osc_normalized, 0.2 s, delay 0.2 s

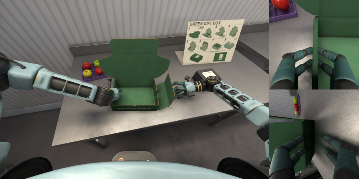R 486 -222 44, 5 92 -40, 1 -40 -92, 50, tips 19 -33 131, 19 33 131, -19 33 131, -19 -32 131. L 474 126 38, 59 1 -81, 2 -100 0, 3, tips 18 11 126, 19 -8 125, -19 -9 125, -19 11 126. Base. Head 0 54. Camera 125 -2 563, 59 0 -81, 0 -100 0

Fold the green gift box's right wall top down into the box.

[-0.003, 0.144, 0.092, 0.004, -0.031, -0.097, -0.25, 0.000, -0.014, 0.000, 0.000, 0.015, 0.000, 0.000, 0.009, 0.000, 0.000, -0.029, -0.006, 0.000, 0.000, 0.000, 0.000, 0.000, 0.000, 1.00, 0.000, 0.000, 0.000, 0.000, 0.000, 0.000, 0.000, 0.000, 0.007, 0.000, 0.000, 0.000, 0.000, 0.000, 0.000, 0.000, 0.000]
